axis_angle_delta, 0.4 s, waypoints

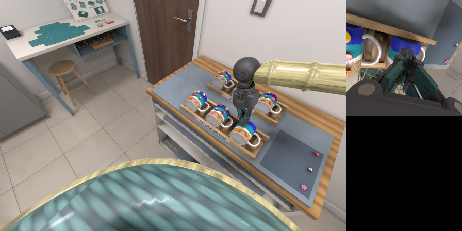R 590 -44 927, -8 -37 -93, -21 -90 38, 0. Base. Camera 114 38 1439, 52 31 -80, 52 -86 0

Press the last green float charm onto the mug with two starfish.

position: -0.1 -0.5 -1.1; rotation: -0.68 -0.73 0.04 0.1; gripper: 0.0
base: 0.0 0.0 0.0
